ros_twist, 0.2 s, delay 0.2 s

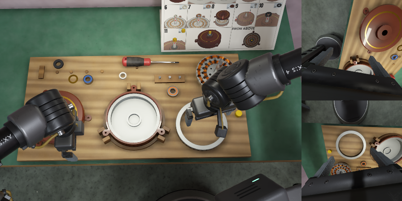R 378 -75 187, 0 0 -100, 0 100 0, 110. L 435 314 142, 0 0 -100, 98 -22 0, 110. Base. Camera 128 166 1088, 35 -10 -93, -28 -96 0

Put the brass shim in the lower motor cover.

right_twist: {linear: {x: 0.000, y: 0.000, z: 0.000}, angular: {x: 0.00, y: 0.00, z: 0.00}}
right_gripper: {position: 0.110}
left_twist: {linear: {x: 0.235, y: -0.018, z: -0.039}, angular: {x: -0.02, y: -0.02, z: -0.79}}
left_gripper: {position: 0.047}
cmd_vel: {linear: {x: 0.000, y: 0.000}, angular: {z: 0.00}}
